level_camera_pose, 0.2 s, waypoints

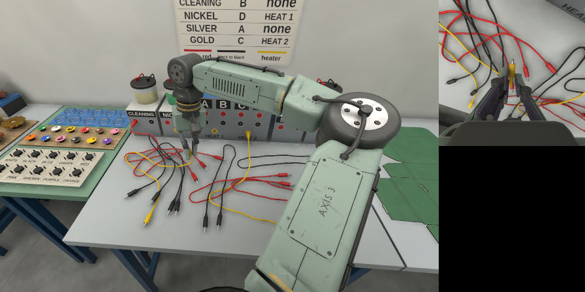R -90 429 462, -6 100 -6, 94 7 33, 11. Base. Camera 1301, 0 66 75, 100 0 0
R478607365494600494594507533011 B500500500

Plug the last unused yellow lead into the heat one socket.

R483607370494600500597506525000
